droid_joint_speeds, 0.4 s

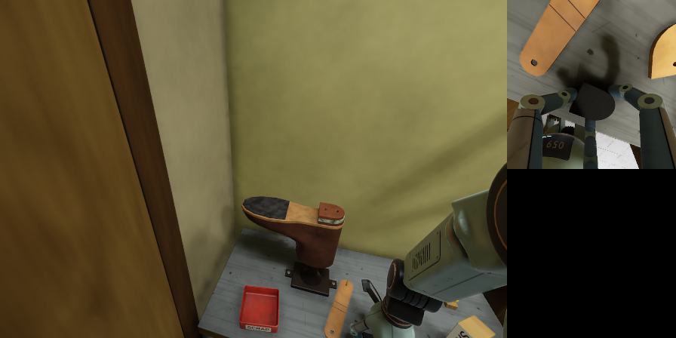R joints 25 12 134 12 25 83, 285 -139 20, 1 1 -100, -48 -88 -2, 52, tips 0 -32 145, 33 17 146, -30 15 146. Torso joints 216. Base. Head -9 29. Camera 65 196 668, 86 -14 -49, -16 -99 0

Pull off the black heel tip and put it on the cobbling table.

[0.00, 0.07, 0.00, 0.03, -0.07, -0.03, 0.73, 0.000, 0.000, 0.000, -0.001, 0.004, 0.000, 0.000, 0.000, 0.000, 0.000, 0.000, 0.000, 0.000, 0.00, 0.00]
